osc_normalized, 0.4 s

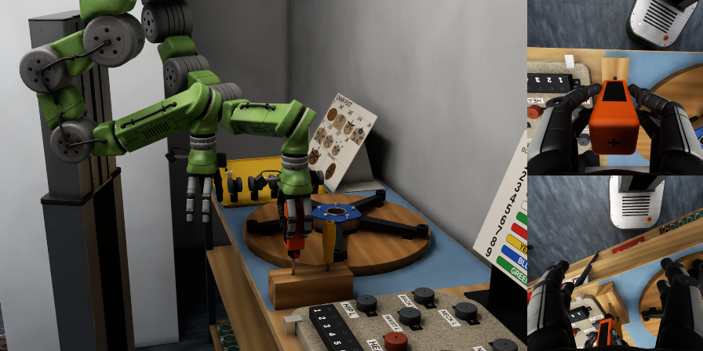R 267 -182 219, 0 0 -100, 0 100 0, 126, tips 18 -74 147, 18 74 147, -18 74 147, -18 -74 147. L 480 -210 189, -1 1 -100, -37 93 1, 35, tips 19 25 146, 18 -27 146, -18 -26 146, -18 25 146. Base. Camera 629 -1594 782, -15 94 -32, 99 15 -1

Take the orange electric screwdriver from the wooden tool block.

[0.000, 0.000, 0.000, 0.000, 0.000, 0.000, -1.00, 0.000, 0.000, 0.000, 0.000, 0.000, 0.000, 0.000, 0.000, 0.000, 0.000, 0.000, 0.000, -0.003, 0.001, 0.291, 0.000, 0.000, 0.000, 0.69, 0.004, -0.051, -0.028, 0.000, 0.066, -0.053, 0.000, 0.063, -0.053, 0.000, -0.069, -0.050, 0.000, 0.000, 0.000]
